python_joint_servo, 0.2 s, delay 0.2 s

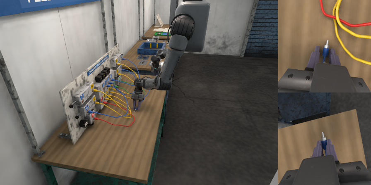R joints -22 38 6 87 -36 -65 134, 268 -559 60, -3 -39 -92, -100 6 0, 14. L joints 12 -1 -63 62 37 -86 107, 344 44 18, 5 37 -93, 99 -13 0, 28. Torso joints 688. Base. Camera 32 1247 871, 20 -85 -49, -97 -22 -2
right.servo_j([-0.387, 0.662, 0.102, 1.525, -0.632, -1.134, 2.343])
right.gripper.move(0.014)
left.servo_j([0.217, -0.023, -1.106, 1.084, 0.646, -1.505, 1.873])
left.gripper.move(0.028)
torso.move(0.688)
base.move(0.000, 0.000, 0.000)

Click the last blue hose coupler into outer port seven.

right.servo_j([-0.387, 0.663, 0.101, 1.525, -0.629, -1.134, 2.343])
right.gripper.move(0.000)
left.servo_j([0.220, -0.030, -1.097, 1.071, 0.639, -1.497, 1.872])
left.gripper.move(0.000)
